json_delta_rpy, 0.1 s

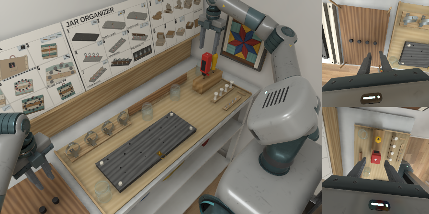R 633 -537 267, 0 0 -100, -100 0 0, 70. L 563 400 187, 0 0 -100, 26 -97 0, 31. Base. Camera 13 413 887, 52 -51 -68, -70 -71 0

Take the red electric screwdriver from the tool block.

{"right": {"position": {"x": -0.5, "y": 0.3, "z": -13.7}}}
